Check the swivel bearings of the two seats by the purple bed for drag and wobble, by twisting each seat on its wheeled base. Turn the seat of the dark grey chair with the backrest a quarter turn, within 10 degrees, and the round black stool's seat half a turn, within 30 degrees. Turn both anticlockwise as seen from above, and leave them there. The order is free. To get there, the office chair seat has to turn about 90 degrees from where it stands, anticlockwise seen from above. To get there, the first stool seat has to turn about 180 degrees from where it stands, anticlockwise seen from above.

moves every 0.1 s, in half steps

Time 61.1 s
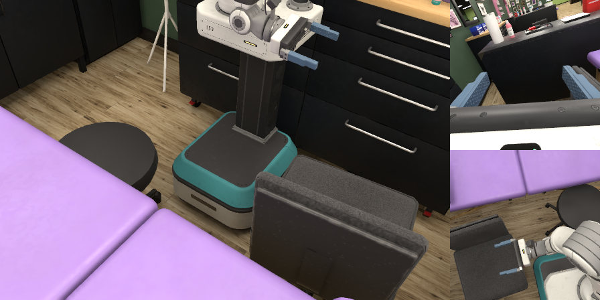C544 R566629476584507446446520418110e517532518

R500500500500500500460
R503506500500500503460
R507518496500498506460
R515538492500496511460
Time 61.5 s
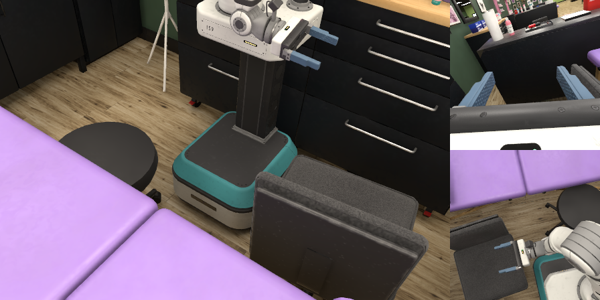C544 R567631475584509447446519418093e518533517

R524562489499496518460
R532584489495494526460
R535600492495490531460
R534608493497490533460
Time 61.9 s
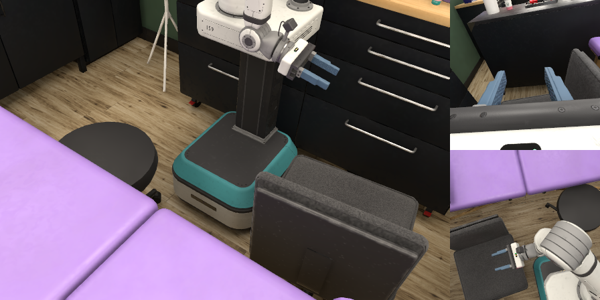C544 R574650473584525452449506414053e523542508

R531610499497488533460
R528612505496488534460
R526610510496488534461
R523610516494486533500
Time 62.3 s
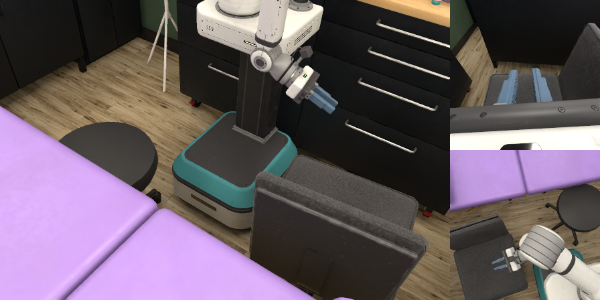C544 R579671474580541457455494411021e532554499

R521610522495484531500
R517610526495484531500
R512608531494484530500
R510608536494482527500
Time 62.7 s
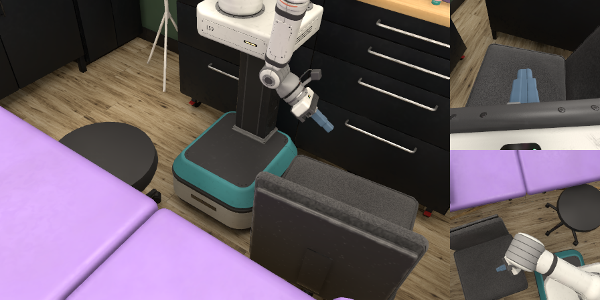C544 R584698480573558465471480406000e542569493

R507606539494482524500
R503604544492482523500
R503602547492482520500
R500600550491482516500
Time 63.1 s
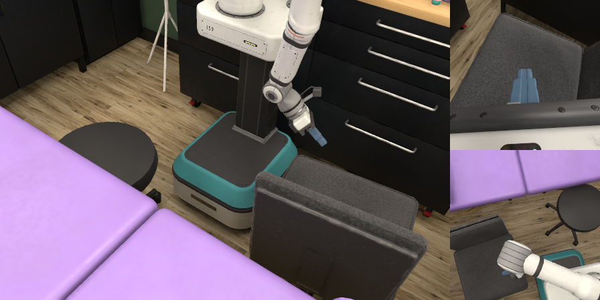C544 R585718488568567471486472405000e551587489

R499598551489480512500
R498596552488480508500
R496594554487482505500
R493594554489482503500
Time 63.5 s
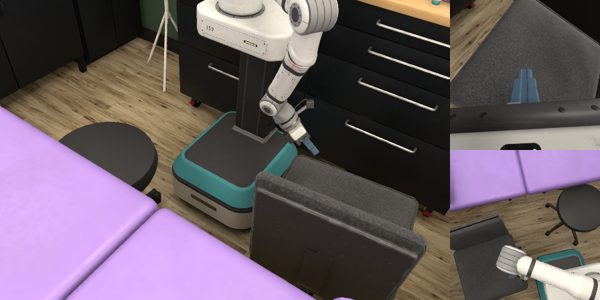C544 R584738499568569475502464407000e555610488

R492596553490482505500
R490594548492486503500
R492588541493488502500
R494576530496492502500
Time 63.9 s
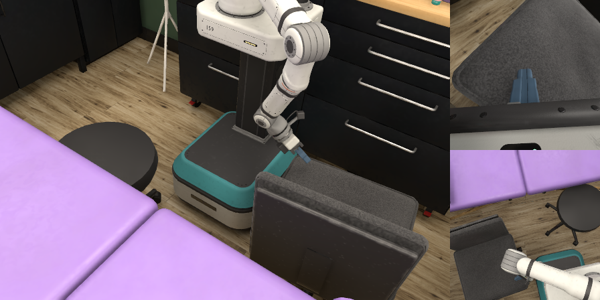C544 R582761510569569478514457411000e556632490

R496562519499496501500
R498544511
R497528506
R499516501
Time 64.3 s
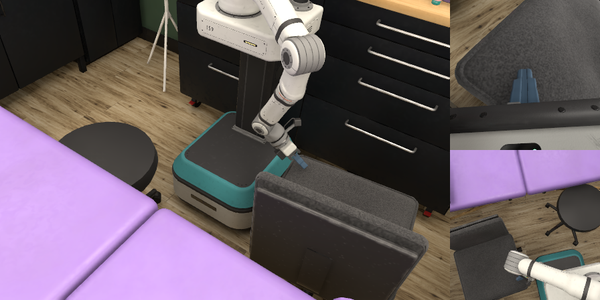C544 R582769512569569479515457411000e555642493

hold
hold
hold
R500502500
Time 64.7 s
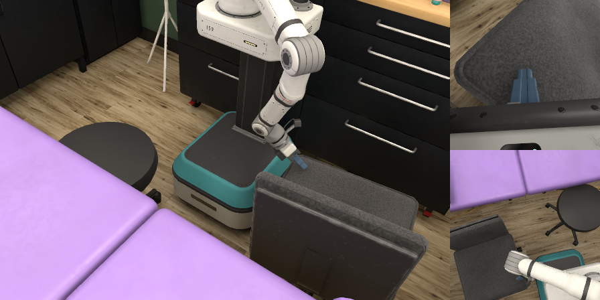C544 R582770512569569479515457411000e555643493

R500508500
R500512500
R500510500
R500510500
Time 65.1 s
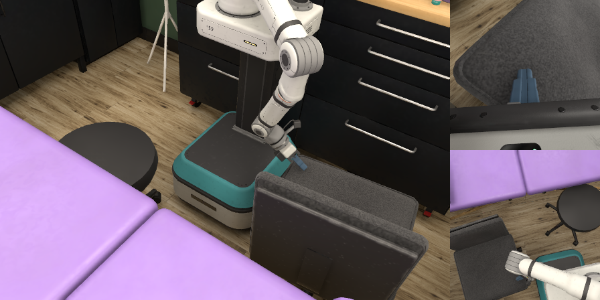C544 R582771512570568479515457411000e555644494

R500508500
hold
hold
R496506499
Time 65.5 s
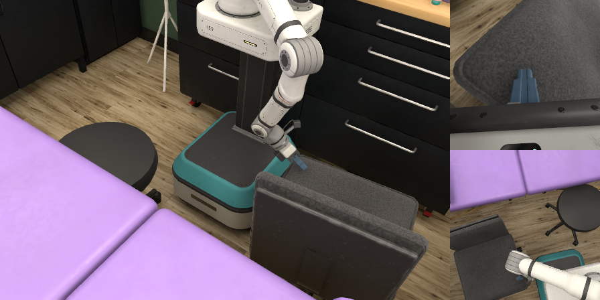C544 R582771512570568478514457411000e555644494

R488506495500504503500
R474506487500508503500
R461508477501514501500
R448506465501520501500
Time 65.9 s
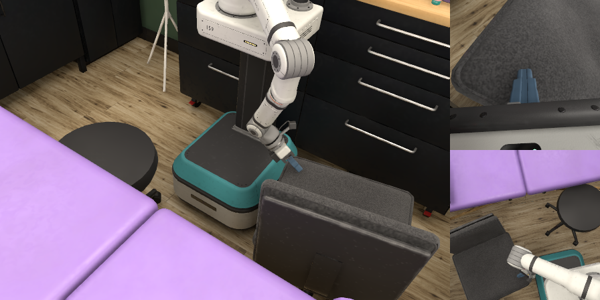C544 R577771510569568475510457410000e549645491

R436506451500526503500
R431508439500528503500
R432506432499528501500
R439506424499528501500
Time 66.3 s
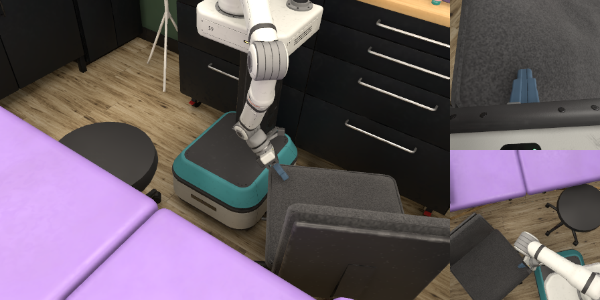C544 R563771499563568463493458410000e532644487

R446506420500526503500
R452506414501524501500
R459506410500522500500
R467506409497518500500
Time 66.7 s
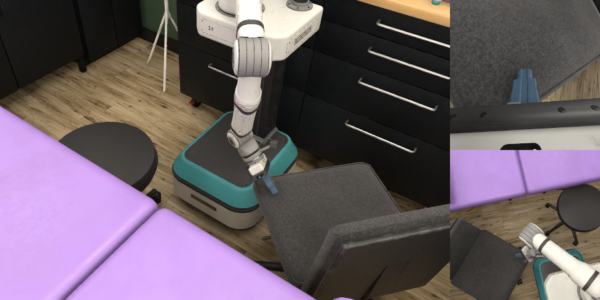C544 R552771480555569452477458412000e521641485

R475506409497514500500
R482506407499512499500
R491506404499510499500
R499506407499508499500
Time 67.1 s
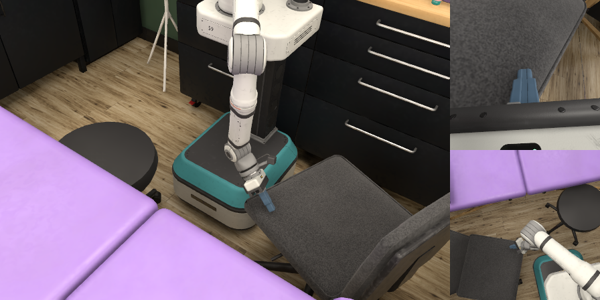C544 R548771460552567447470456415000e518639484

R507506408
R514506415499502499500
R518506422
R519506438500500500500
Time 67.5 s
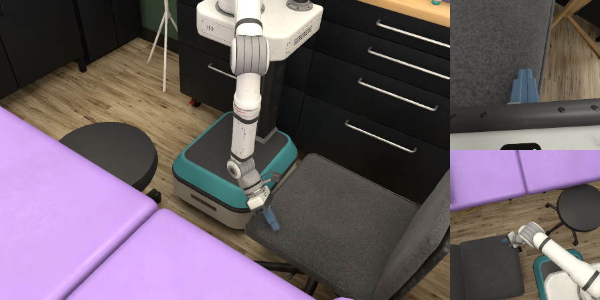C544 R550771444552566445468456416000e520639484

R518506451
R514508467
R511508480500500500500
R504508493
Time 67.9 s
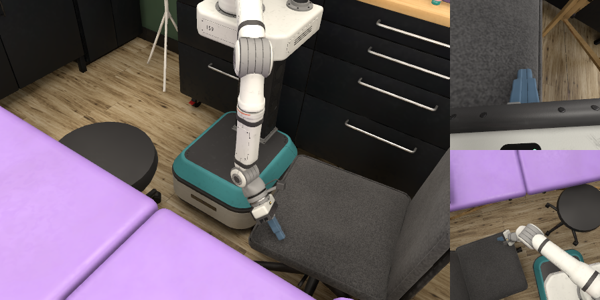C544 R553771435552565445468455417000e522641485

hold
hold
R497498503
R492484506
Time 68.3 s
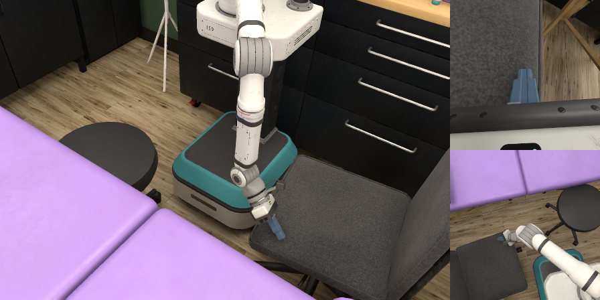C544 R553770436552565445468455416000e522641485

R474464511501506501500
R453450519500512500500
R429452529500516500500
R412460536500520500500
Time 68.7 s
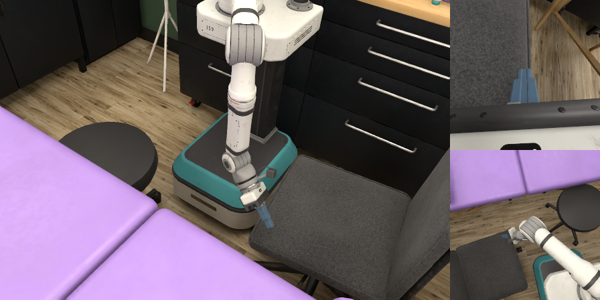C544 R544762440548566442462456419000e516630482

R404466539501522501500
R402472540501524501500
R400476540500524500500
R398480542500526500500
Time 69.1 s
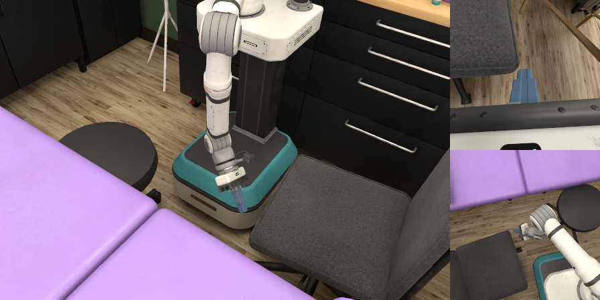C544 R520755450535566434447456428000e501624482

R397480541500528500500
R398482542500528500500
R398486542500528500500
R397488543500530500500
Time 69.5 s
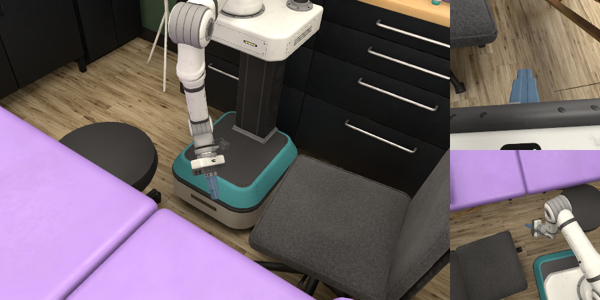C544 R498751459521566428433456440000e483621487

R397488543501530501500
R397488543501530501500
R397490543500532500500
R395492545500532500500
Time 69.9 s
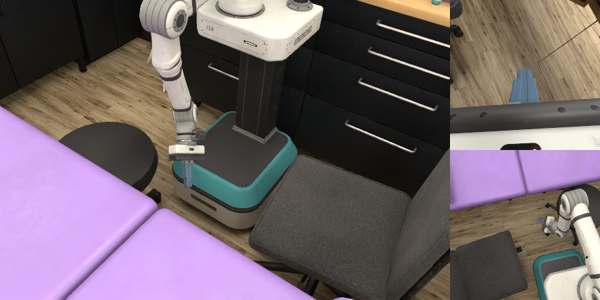C544 R479749467506566425423456454000e465619495

R395492545501532501500
R395494545501532501500
R395496545500532500500
R394498546500532500500
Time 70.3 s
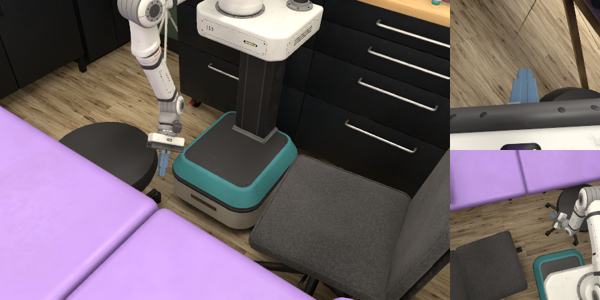C544 R456748477489567426414456473000e450618506

R394500546500532500500
R397502546501532501500
R404508545501528501500
R414512540500524500500
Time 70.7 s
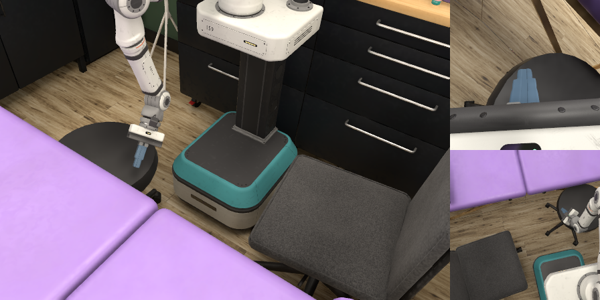C544 R432749488471567431410456495000e439617518

R432520532501520499500
R451524523501516499500
R472522512
R487518505
